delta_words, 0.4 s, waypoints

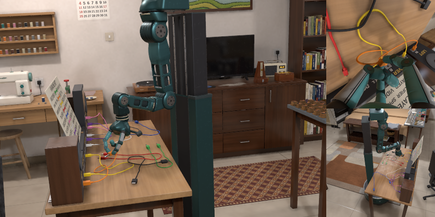R -257 564 1576, -31 77 -55, -38 -63 -67, 23, tips 0 29 106, 13 7 150, -13 7 149. Base. Camera 628, -1 23 97, 100 5 0

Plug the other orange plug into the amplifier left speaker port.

R left 16 down 2 away 6 tipnear 1 cw 22 tipleft 1 close 15t500500499i482490489m517490489 B500500500
